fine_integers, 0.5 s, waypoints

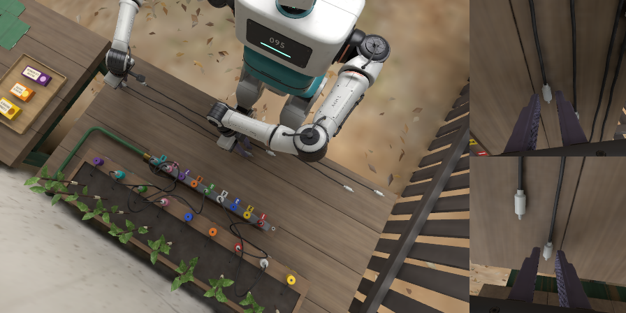R 382 -573 35, 0 -42 -91, 100 0 0, 24. L 380 43 35, 0 42 -91, -100 0 0, 24. Base. Camera 632 154 1040, -20 -13 -97, -50 86 -2
38210,-57308,3480,19841,19830,-4392,2444,38030,4309,3530,-19812,19771,4399,2444,0,0,0

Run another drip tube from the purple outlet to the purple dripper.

38167,-57359,1594,19841,19814,-4391,2444,38074,4340,1647,-19825,19760,4360,2444,0,2,3
